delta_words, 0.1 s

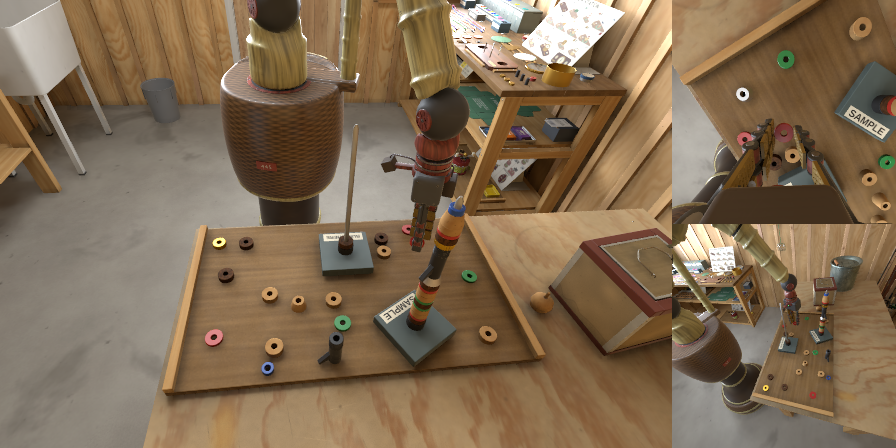R 201 540 533, 7 100 -2, -35 0 -94, 31. Camera 622, 3 69 72, 100 -4 0

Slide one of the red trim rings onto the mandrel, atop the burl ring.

R left 14 up 53 tipaway 0 close 6
